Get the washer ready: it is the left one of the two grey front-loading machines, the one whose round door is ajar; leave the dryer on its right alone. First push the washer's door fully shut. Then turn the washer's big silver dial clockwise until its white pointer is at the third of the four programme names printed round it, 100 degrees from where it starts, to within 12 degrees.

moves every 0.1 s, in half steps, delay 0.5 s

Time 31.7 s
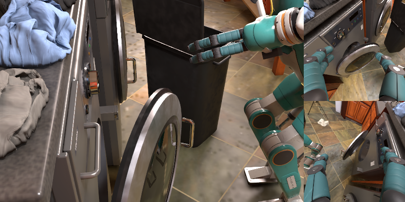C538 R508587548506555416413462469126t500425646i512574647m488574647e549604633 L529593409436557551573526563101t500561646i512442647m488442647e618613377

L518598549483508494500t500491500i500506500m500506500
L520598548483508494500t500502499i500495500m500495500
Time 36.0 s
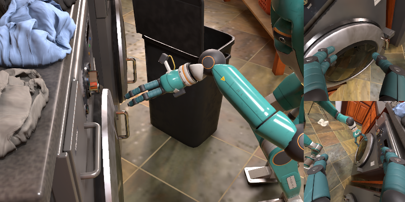C538 R508587548506554416413462469126t500425646i512574647m488574647e549604633 L489655457416553509541551576089t500553646i512446647m488448647e588654406

L479438448495490532500
L470442449495492532500
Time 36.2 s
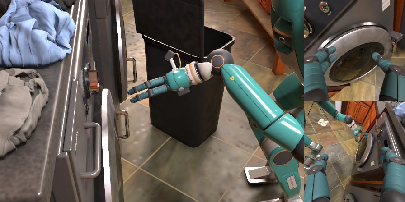C538 R508587548506554416413462469126t500425646i512574647m488574647e549604633 L490649452410544504531556577088t500553646i512448647m488448647e592655404

L464452456494494530500
L462464465496494525500
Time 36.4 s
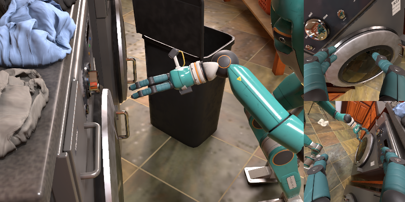C538 R508587548506554416413462469126t500425646i512574647m488574647e549604633 L490643447406533499520561577088t500553646i512448647m488448647e595656403

L471478479497496516500
L486490492
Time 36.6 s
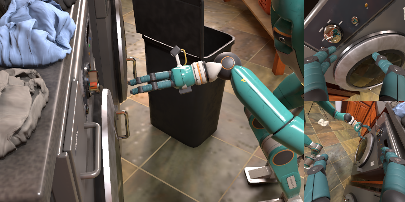C538 R508587548506554416413462469126t500425646i512574647m488574647e549604633 L488636442402521495510564576088t500553646i512448647m488448647e597656402

L497498499
hold
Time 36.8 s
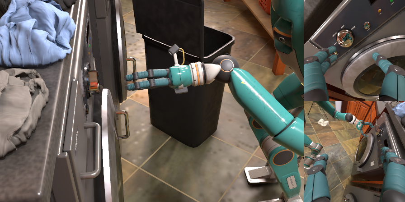C538 R508587548506554416413462469126t500425646i512574647m488574647e549604633 L485629436401510491500566575088t500553646i512448647m488448647e598656402

Li500501500
L485500501t500492500i500509500m500508500
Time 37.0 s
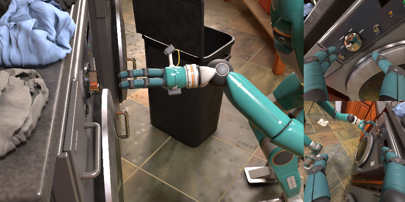C538 R508587548506554416413462469126t500425646i512574647m488574647e549604633 L481626433401502489493567574088t500553646i512448647m488448647e597657403

L465498502t500489500i500512500m500511500
L450496504t500489500i500512500m500511500e459490511
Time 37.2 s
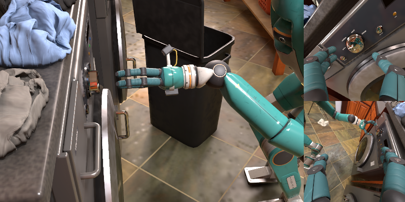C538 R508587548506555416413462469126t500425646i512574647m488574647e549604633 L480625432401500489492567574088t500553646i512448647m488448647e596657404

L446496503t500493500i500512500m500511500e457486512
L453498500t500496500i500512500m500512500e464488511
L466498500t500496500i500512500m500512500e476492509
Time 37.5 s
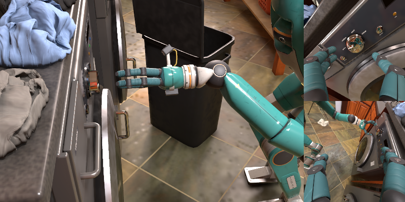C538 R508587548506554416413462469126t500425646i512574647m488574647e549604633 L480625432401500489492567574088t500553646i512448647m488448647e596657404

L480500499t500489500i500512500m500512500e487496505
L490502502t500488500i500499500m500500499e494498502
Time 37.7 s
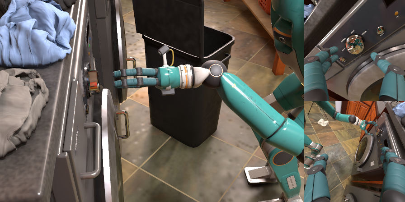C538 R508587548506555416413462469126t500425646i512574647m488574647e549604633 L476625432401500489492567574076t500547646i512455647m488454647e593657405

Lt500496499i500502499m500503499
Lt500492498i500508498m500509498
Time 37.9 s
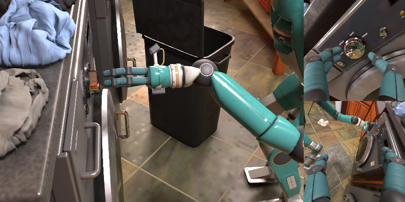C538 R508587548506555416413462469126t500425646i512574647m488574647e549604633 L470624433401500489492567574064t500542646i512462647m488460647e588655406

Lt500488497i500516497m500517497
Lt500487497i500515497m500516497
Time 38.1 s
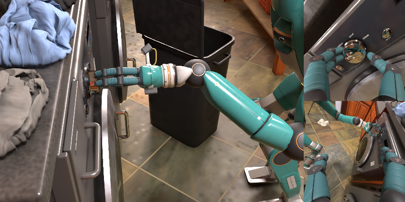C538 R508587548506555416413462469126t500425646i512574647m488574647e549604633 L466624432401500489492567574056t500540646i512468647m488466647e585655407

Lt500485497
hold
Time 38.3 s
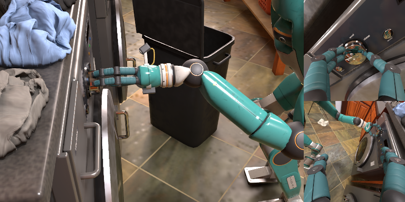C538 R509587548506555416413462469126t500425646i512574647m488574647e549604633 L466624432401500489492567574053t500538646i512468647m488467647e585654408

hold
L498504501491500499500
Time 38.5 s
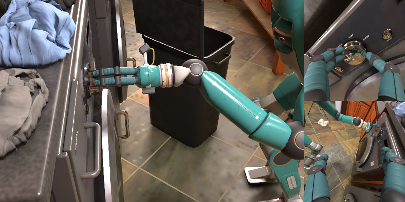C538 R509587548506554416413462469126t500425646i512574647m488574647e549604633 L465624432401500489492567574053t500537645i512468646m488466647e585654408

L499504503475500496500
L499502503449500493500
L499502503422502491500e495444451
L499502503407502490500
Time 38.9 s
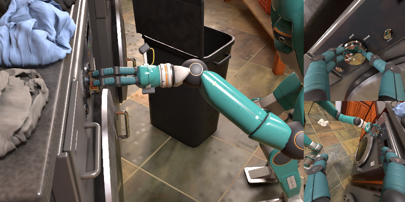C538 R509587548506554416413462469126t500425646i512574647m488574647e549604633 L465624432401500489492567574052t500537645i512469646m488467647e585654408

L500500500402502489500e491426452
L500498500402500489500
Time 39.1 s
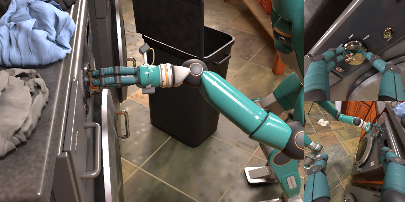C538 R509587548506554416413462469126t500425646i512574647m488574647e549604633 L465624432401500489492571570052t500537645i512469646m488467647e585654407

L500498500402500489500e488428468
L499498498402500489500
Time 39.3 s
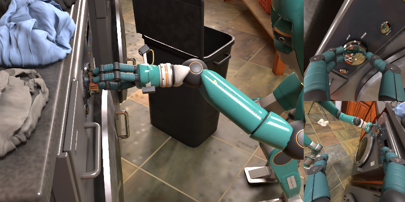C538 R508587548506554416413462469126t500425646i512574647m488574647e549604633 L465624433401500489494585553052t500537645i512469646m488467647e584651405

L499496498402500489500
L499496498417500490500e490444485
